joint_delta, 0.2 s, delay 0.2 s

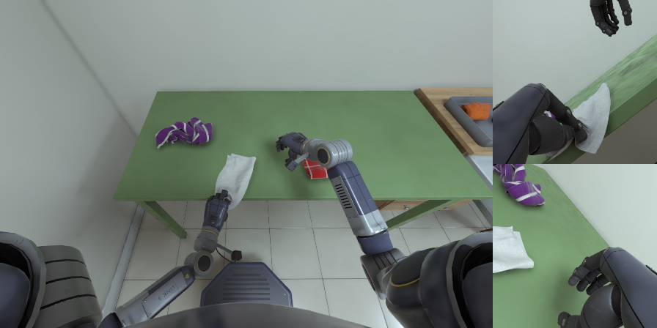R joints 55 27 -68 99 33 -59 -10, 531 -141 917, 19 10 -98, 86 46 21, 37, tips 15 20 124, 21 73 126, 4 73 126, -12 74 122, -28 75 109. L joints -49 -28 4 89 -117 -36 130, 386 70 810, 69 -16 -71, -69 16 -70, 0, tips 10 -57 120, 20 -43 122, 3 -68 124, -13 -54 122, -27 -56 109. Torso joints 641. Base. Head 0 56. Camera 103 0 1490, 56 0 -83, 0 -100 0

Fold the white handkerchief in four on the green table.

R501500500500500500500500t500500500i500500500m500500500r500500500l500500500 L538497489539548548430500t509478487i499512493m501508498r500501500l500501500 B500500500
